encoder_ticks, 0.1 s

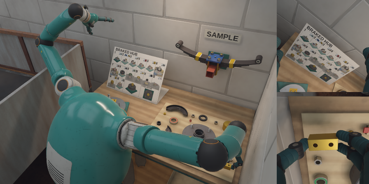R joints 65 120 -71 112 -72 64 83, 325 -528 72, 0 -1 -100, -26 96 -1, 41, tips 0 -29 146, 12 29 147, -12 29 147. L joints 143 99 -64 116 -90 106 2, 410 352 508, 76 21 -61, 54 -72 43, 126, tips 0 75 145, 12 -74 147, -12 -74 147. Torso joints 450. Base. Camera -410 -679 1010, 58 54 -61, 66 -75 -4
2784,3417,1246,3325,1225,2778,2992,41,0,-29,146,12,29,147,-12,29,147,3674,3171,1315,3368,1022,3251,2068,126,0,75,145,12,-74,147,-12,-74,147,450,0,0,2048

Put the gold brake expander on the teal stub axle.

2797,3411,1302,3397,1213,2822,3080,26,0,-19,143,12,21,145,-12,21,145,3673,3171,1314,3368,1021,3250,2068,126,0,75,145,12,-74,147,-12,-74,147,450,0,0,2048
